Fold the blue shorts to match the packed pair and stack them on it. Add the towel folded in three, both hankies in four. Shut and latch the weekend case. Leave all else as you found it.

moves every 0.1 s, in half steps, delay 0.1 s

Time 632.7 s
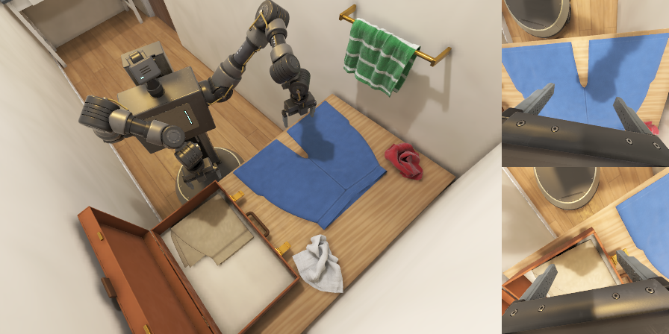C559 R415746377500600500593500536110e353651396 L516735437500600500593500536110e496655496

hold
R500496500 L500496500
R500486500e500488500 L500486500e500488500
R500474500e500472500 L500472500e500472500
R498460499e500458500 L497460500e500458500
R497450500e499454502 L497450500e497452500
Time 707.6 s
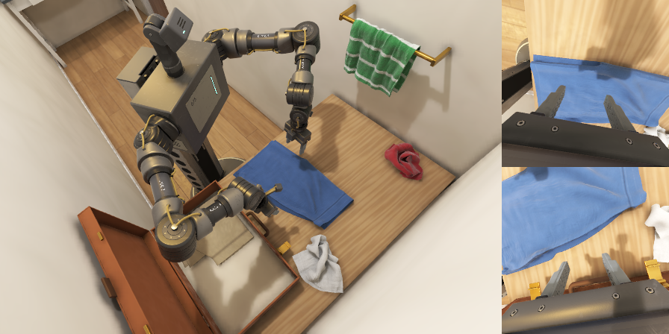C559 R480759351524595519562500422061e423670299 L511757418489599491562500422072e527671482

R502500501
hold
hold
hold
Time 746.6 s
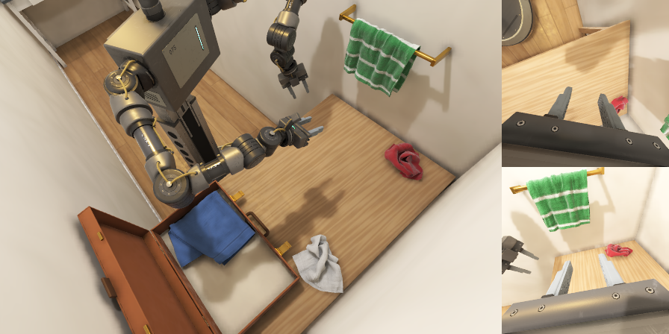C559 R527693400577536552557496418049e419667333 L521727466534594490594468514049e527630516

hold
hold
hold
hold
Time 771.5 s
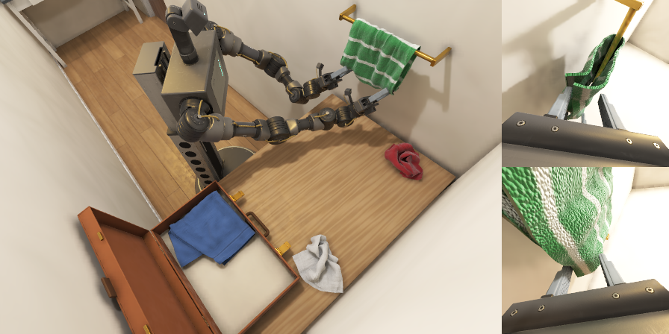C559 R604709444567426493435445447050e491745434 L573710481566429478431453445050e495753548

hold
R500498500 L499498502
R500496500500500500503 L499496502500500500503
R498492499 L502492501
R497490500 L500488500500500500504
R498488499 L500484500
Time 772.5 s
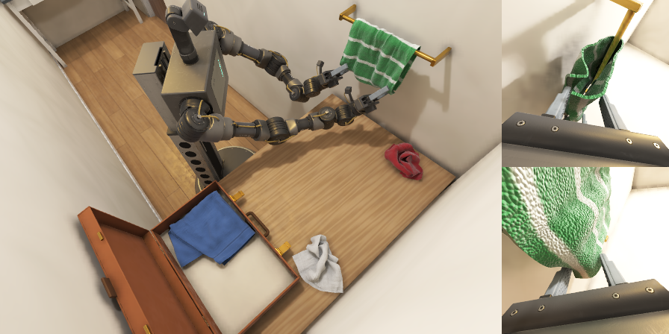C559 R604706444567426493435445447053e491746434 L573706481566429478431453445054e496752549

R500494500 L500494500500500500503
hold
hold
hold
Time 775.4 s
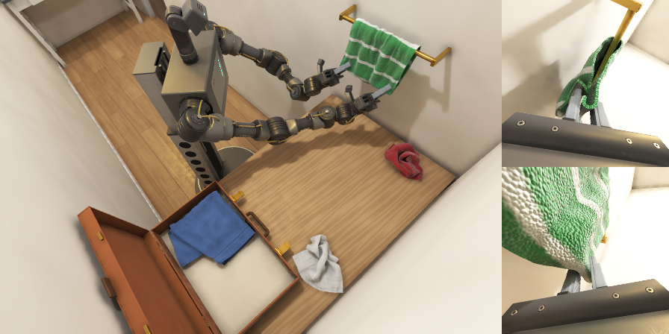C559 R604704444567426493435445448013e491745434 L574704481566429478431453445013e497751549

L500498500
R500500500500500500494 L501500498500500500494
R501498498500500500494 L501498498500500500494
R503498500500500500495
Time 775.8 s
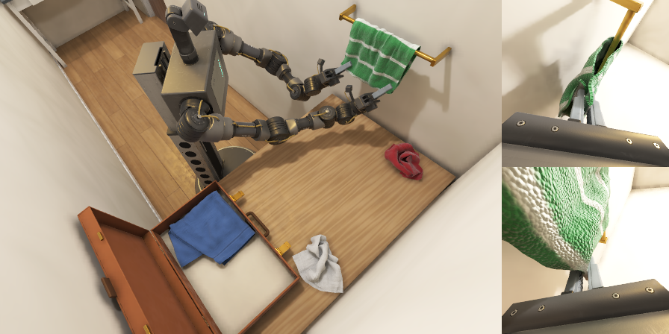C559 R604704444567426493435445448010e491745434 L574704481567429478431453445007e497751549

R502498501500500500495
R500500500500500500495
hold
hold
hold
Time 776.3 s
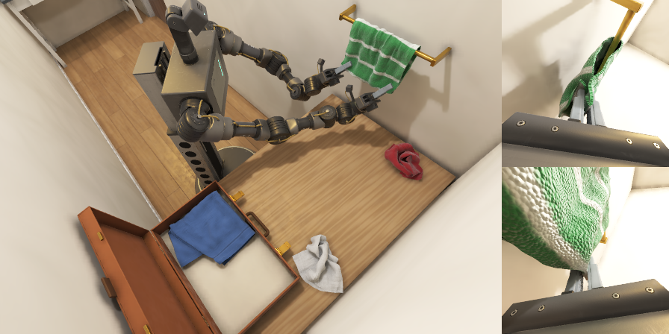C559 R605704444567426493435446448009e491745434 L574704481567429478431453445007e497751549

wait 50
R497500497497500500500 L497500497499500502500
R494500495495498503500 L494500495496500505500
R492500488489496507500 L488500492494500510500
R489500485485496508500 L483502489491502513500
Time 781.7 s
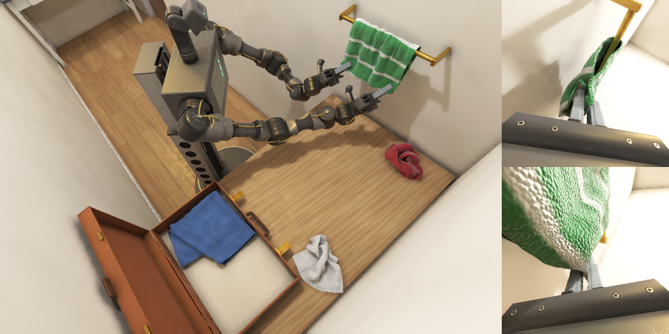C559 R604704444567426495435444448009e491746433 L574704481567429478432451446007e496751548

R483502483481494510500 L480502486491502516500
R480502483480494512500 L479500485490502518500
R480502483480494514500 L478500486489502519500
R480504483483496514500 L478502486488504521500e495508488
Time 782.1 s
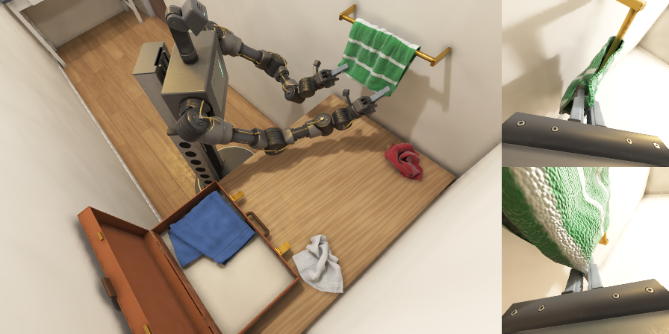C559 R601704441572431505441434453009e486755424 L570704478574436482437441449007e495753547

R480506483484498515500 L480502486489506522500
R480506483486502517500 L480500486489508522500
R480506480487504518500 L479500485489510522500
R480508480488502521500 L479498482489510522500
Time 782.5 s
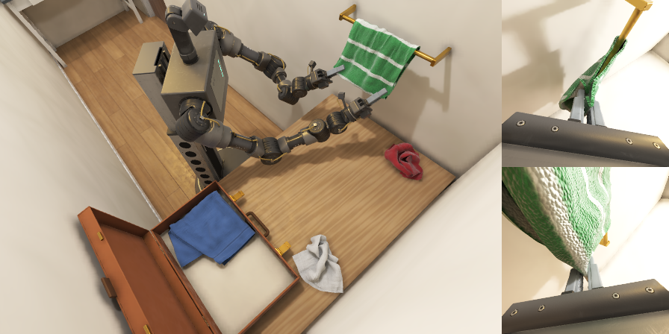C559 R597703438578439513448424460009e482761417 L566704476582446483445429457007e494755545

R481508476488502521500 L479498482492510522500
R481510476488504521500 L480500483492510522500
R482510474488504521500 L480500483491510523500
R481510476488504521500 L479500482491508523500
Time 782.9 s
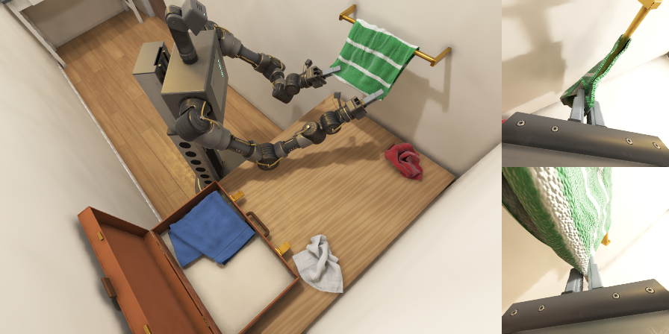C559 R593701435585450517457416467009e478764412 L562703473588457481453419465007e493756542

R482510472488504521500 L478498479491508523500
R479510469488504521500 L478498479492510525500
R482512469490504521500 L478498479492510522500
R483514470492504519500 L481500482494508519500e490508468
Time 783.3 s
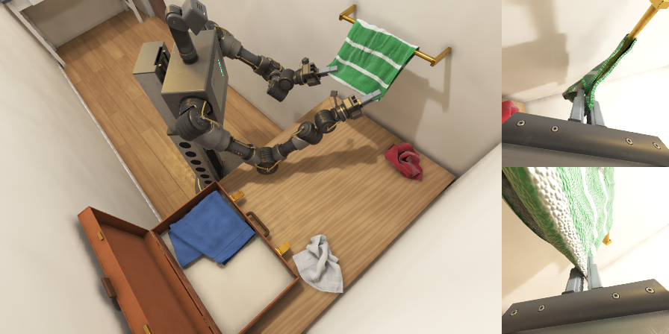C559 R589699433590461519466409475008e477765406 L558701471593469478464411474006e492756537

R488518471494504516500 L484502481496506515500e486514467
R489518472496504515500 L487504484498506512500e484516473
Le486512483
R494520479499504507500 L496502492500502503490
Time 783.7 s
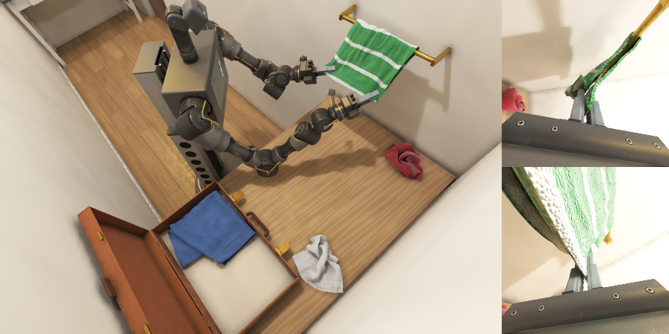C559 R587698431593468520472406480008e478764403 L555700470594476476471407478006e490758532

L500498497
R496524483
hold
hold
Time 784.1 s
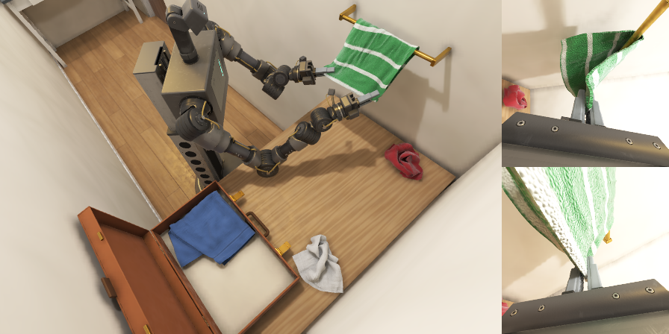C559 R587698431593469520473406481008e478764403 L554701469594478474473406479005e490759531

hold
hold
R497522482500502506508
hold
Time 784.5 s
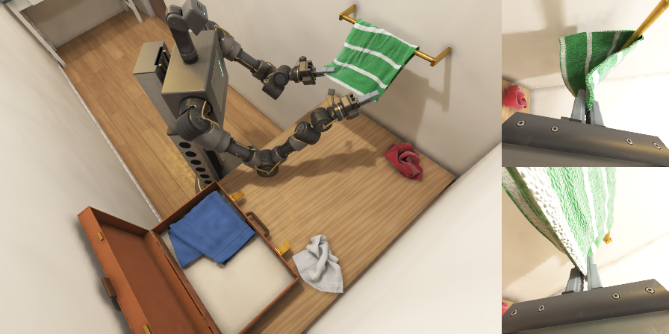C559 R587698431593469520473406481008e478764403 L554701469594478474472406479005e490759531

hold
L498498499
R500498503 L499498507499498502500
R503498505
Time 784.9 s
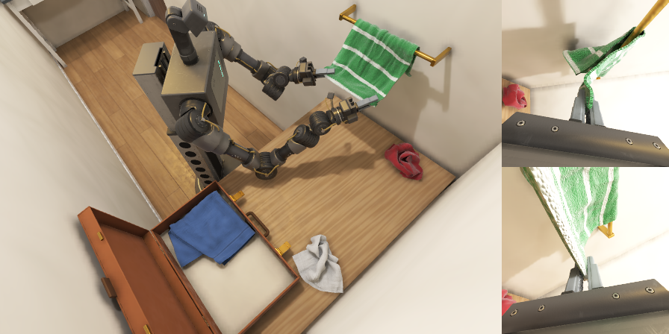C559 R586701427594472518475405481009e476766402 L554701467594478474472406478005e490759531

hold
hold
hold
R500498497 L497500500
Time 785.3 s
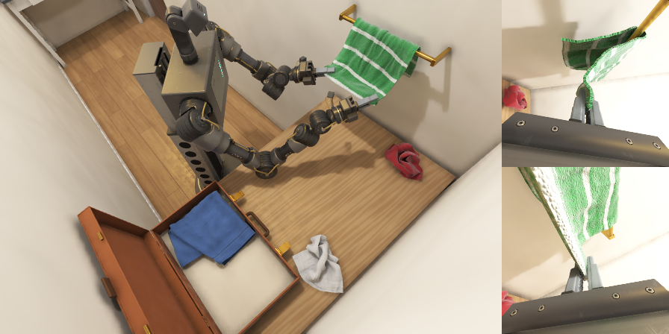C559 R586701429594472519475405481009e476766403 L555701468594479475473406478005e490759530

hold
R501500496
hold
hold
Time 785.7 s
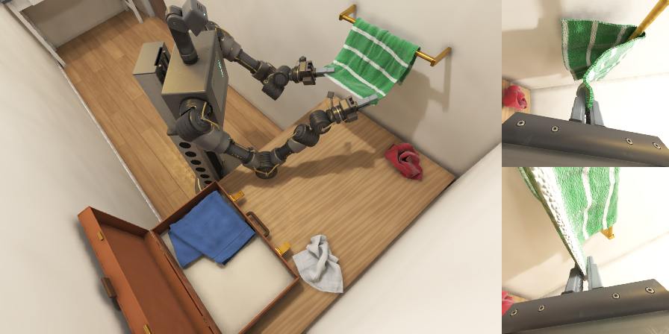C559 R586701429594472519475405481009e476766403 L554701468594479475473406478005e490759530

hold
R501494498e502492494 L499496502e499494504
R501484498e502480494 L499486502e499484504
R501468498500500500500e503466497 L499470502e499470504
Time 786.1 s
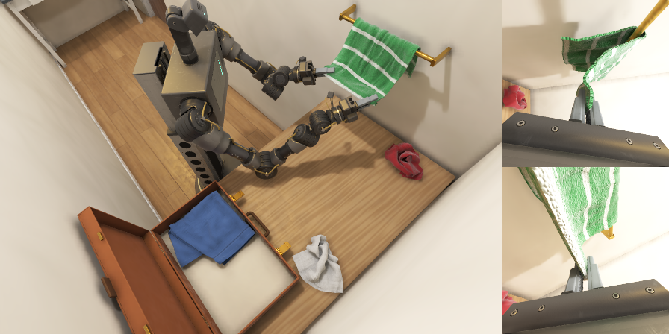C559 R586701429594472519475405481009e476765402 L554700468594479475473406478005e490759530

R501454498e504456501 L499458502e500460500
R501444498e507450501 L499446502e503452497
R501442498e507448501 L499442502e502450494
R503448497e504450501 L497448500e500452497
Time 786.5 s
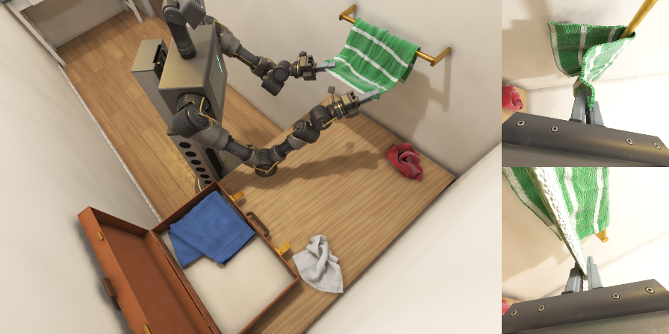C559 R586693429594472519476405481009e477758402 L555693468594479475473406478005e490751530

R503450497e503450500 L498452499e500454500
R501452498e503452500 L497454500e499454502
R503454500e501452498 L499454502e499456502
R503454500e501452498 L499454502e499456502
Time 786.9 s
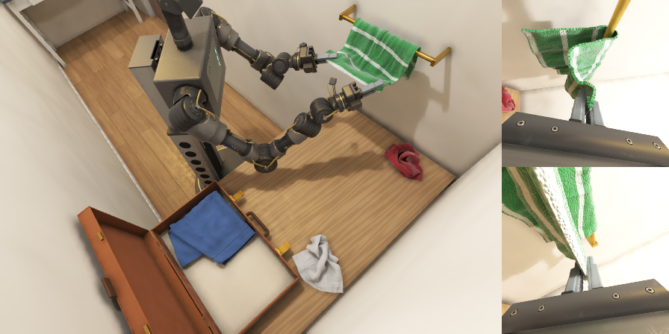C559 R586682428594472519475405481009e477748402 L555682468594479475473406479005e490741529

R503452497e503452500 L499454502e499454502
R501454498e500454500 L499456502e499456502
R501454498e500454500 L497456500e499456502
R501458498e500454500 L499458502e497456503
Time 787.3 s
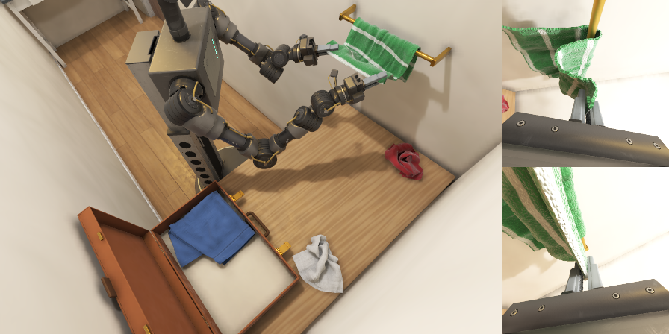C559 R586673428594472519476405481009e477738402 L555673468594479475473406479005e490732529

R503464497e497456500 L500464500e496458507
R503478497e496470499 L500478500e496472507
R501490498 Le497488503
L499500502
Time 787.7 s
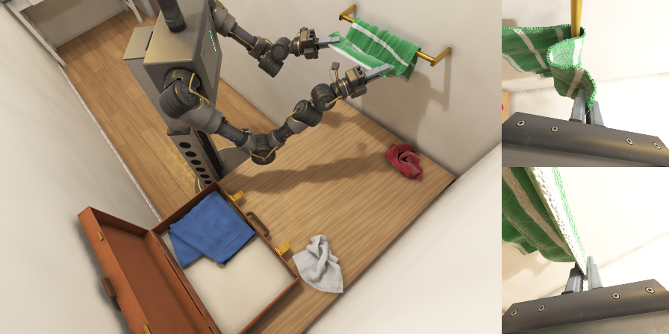C559 R586666428594472519475405481009e476730402 L555666468594479475473406479005e490724530

hold
hold
hold
hold
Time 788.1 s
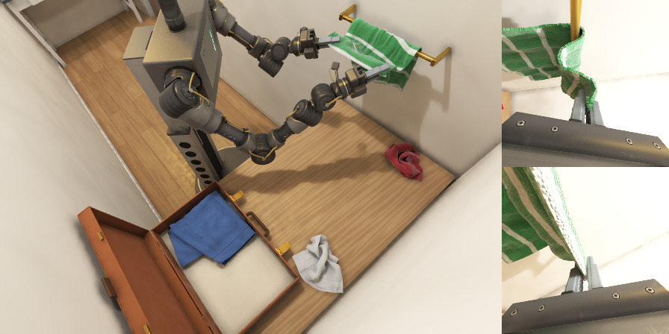C559 R586666428594472519476405481009e476730402 L555666468594479475473406479005e490724530

R501494493500502500490 L498496496499504502500
R498492487500504503500 L499494492499508504500
R494490479500508503500 L500492487498512506500
R491488474499512504500 L500488482499516507500
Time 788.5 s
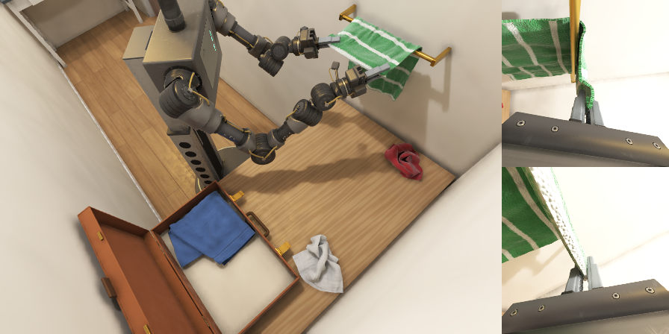C559 R586666428595473518476405481006e476730402 L555665468594479473474406480005e490723531

R488484468499514504500 L501486477498518509500
R486482464498514506500 L499484473497522510500
R484482463498516506500 L501484472495522512500
R486482461498516506500 L501484472497524510500
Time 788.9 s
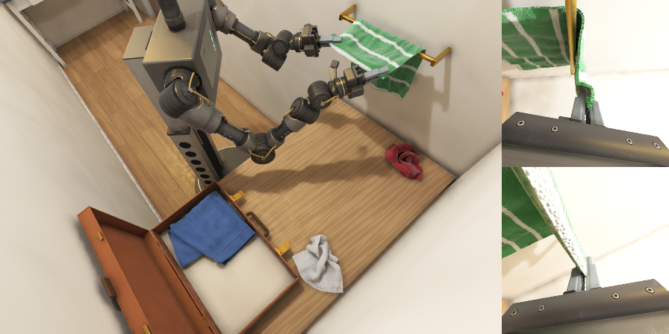C559 R583663422596476510477404484005e476730402 L555663463591484463476404484005e495719536

R486482464498516506500 L501484472497524510500
R484482463498516506500 L499484473497524510500
R483484464499516507500 L498484472497524513500
R483484462499516507500 L498486472497524513500
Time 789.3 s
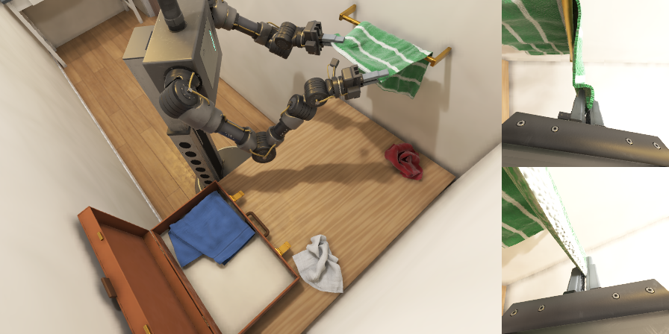C559 R580660414598480500480403488005e477730404 L555659458586488450480402489005e500712545

R484484463498516506500 L498484472497524513500
R484482463498516506500e515486507 L498486472497522510500
R484482463498518506500e519484508 L498486472498522512500
R483482462496518507500e521482512 L499486470497524513500
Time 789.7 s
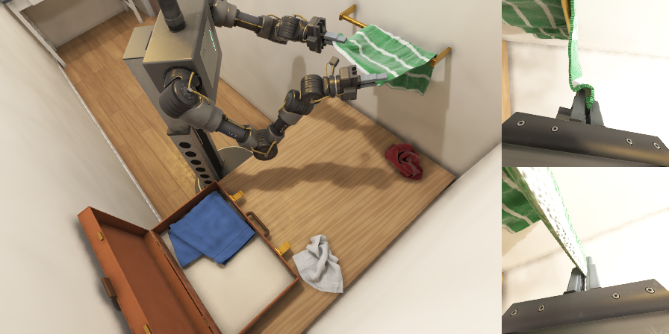C559 R577657408598483491482402490005e479728405 L555656453579493439486401494005e504705549

R483484462496516507500 L499484473497524513500
R484482460499516507500 L499484473495524512500
R484484460499516507500 L496486473498522512500
R484482463498516506500 L496484473498522512500
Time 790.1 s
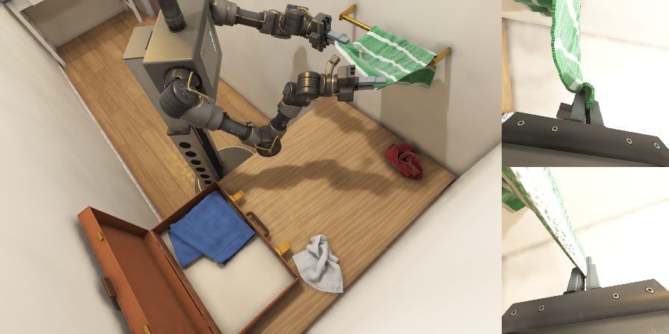C559 R573653400597488479486401494005e483725408 L555653446568497427493400498005e507698548

R486484464498516506500 L498484477497522510500
R488486468498514506500 L498486480497520510500
R489490475499512504500 L498490487498514509500
R494494482499508504500 L496492492499510504500
